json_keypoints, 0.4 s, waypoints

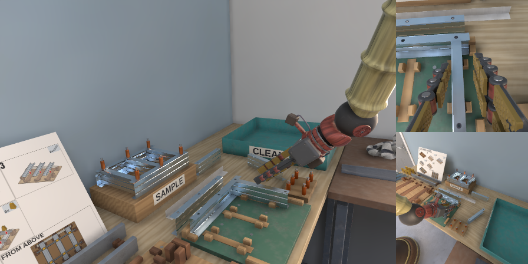R 371 -681 80, 69 -28 -67, -38 -93 0, 34. Base. Camera 378 24 431, 23 -93 -30, -97 -22 -7
{"arm": {"points": [288.1, -647.1, 159.9, 381.2, -656.2, 80.0, 360.9, -705.9, 80.1]}, "base": [0.0, 0.0, 0.000]}

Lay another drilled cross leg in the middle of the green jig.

{"arm": {"points": [282.7, -781.2, 186.8, 367.6, -817.1, 105.4, 333.0, -858.1, 105.1]}, "base": [0.0, 0.1, 0.000]}
